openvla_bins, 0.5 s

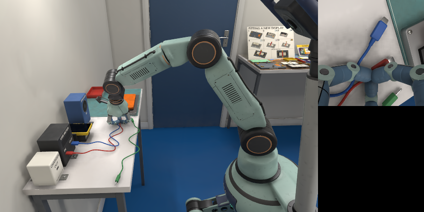R -184 74 961, -6 65 75, 76 -46 46, 0, tips 0 -6 133, 7 5 130, -7 5 133. Base. Camera 516, -2 -88 -47

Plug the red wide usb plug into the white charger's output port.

128 107 116 128 128 128 0 128 125 131 132 130 132 123 131 132 128 128 128
